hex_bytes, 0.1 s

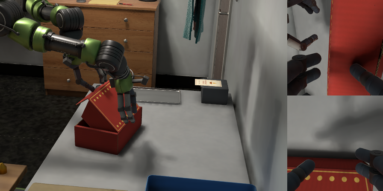R -20 582 1237, 23 97 -3, -21 2 -98, 56, tips 0 -37 145, 12 36 147, -12 36 147. L -145 515 1336, 63 74 -23, -70 67 26, 40, tips 0 29 146, 12 -28 147, -12 -27 147. Camera 1486, 1 38 92, 100 -3 0

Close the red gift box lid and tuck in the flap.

7E77638B57F18177EC8EA800800800800800800800800800800800800800800800AC5800800800800800800800800800
